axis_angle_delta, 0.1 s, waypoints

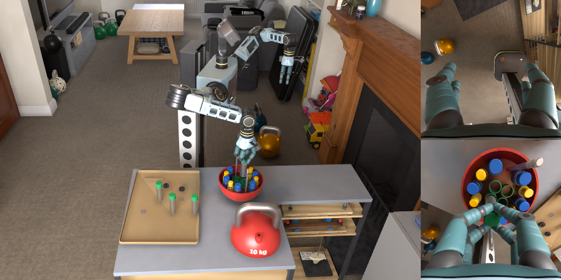R 288 -421 179, 0 0 -100, -61 -79 0, 0, tips 19 -3 128, 19 9 130, -19 7 130, -19 -5 129. L 367 272 307, 0 0 -100, 0 -100 0, 112, tips 19 66 131, 19 -66 131, -19 -66 131, -19 66 131. Base. Camera 504 -1710 1158, -24 80 -56, 96 30 2

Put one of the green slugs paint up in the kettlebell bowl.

right position: 0.0 0.0 -0.2; thumb: -0.1 1.0 -0.6; index: 0.0 -0.6 -0.2; middle: 0.0 -1.4 -0.7; ring: 0.0 1.3 -0.7
left position: 0.0 0.0 0.0; rotation: -0.54 -0.84 0.02 0.1
base: 0.0 0.0 0.0
